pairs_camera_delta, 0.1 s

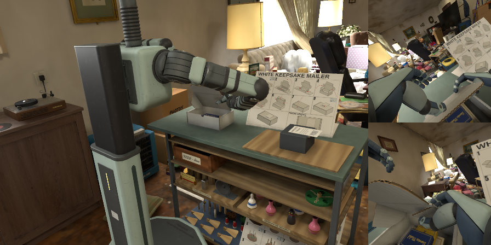R 192 -116 1501, -67 19 72, 59 -45 67, 21, tips 12 23 105, 18 56 105, 4 58 106, -10 64 103. L 108 -235 1485, 47 87 14, -67 46 -58, 57, tips 13 -5 104, 18 -74 105, 4 -74 105, -11 -74 102. Base. Camera 1283, -9 -93 -35

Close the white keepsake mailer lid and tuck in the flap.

R: position x=+1 y=+1 z=+0 rotation rx=-0.1 ry=+0.1 rz=+0.1 grip=-2 thumb thumb_x=+1 thumb_y=+2 thumb_z=+0 index index_x=+0 index_y=+0 index_z=+0 middle middle_x=+0 middle_y=-1 middle_z=+0 ring ring_x=+0 ring_y=+0 ring_z=+0 | L: position x=+36 y=+19 z=-14 rotation rx=+2.6 ry=-0.5 rz=+2.1 grip=+1 thumb thumb_x=+0 thumb_y=-1 thumb_z=+0 index index_x=+0 index_y=+0 index_z=+0 middle middle_x=+0 middle_y=+0 middle_z=+0 ring ring_x=+0 ring_y=+0 ring_z=+0
